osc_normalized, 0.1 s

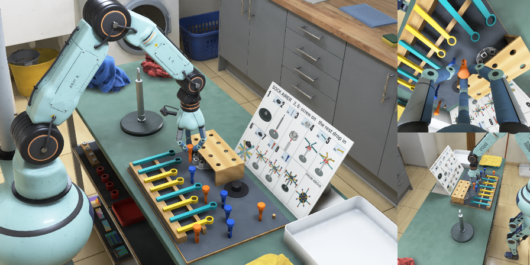R 465 26 141, -1 1 -100, 97 23 0, 19, tips 0 -18 147, 15 9 147, -15 9 146. Base. Camera -156 -1247 1158, 38 74 -56, 89 -46 0

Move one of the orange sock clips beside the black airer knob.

[0.096, -0.074, 0.036, 0.000, 0.000, 0.000, 0.94, 0.000, 0.010, -0.008, -0.009, -0.008, -0.006, 0.007, -0.003, -0.005, 0.000, 0.000, 0.000]
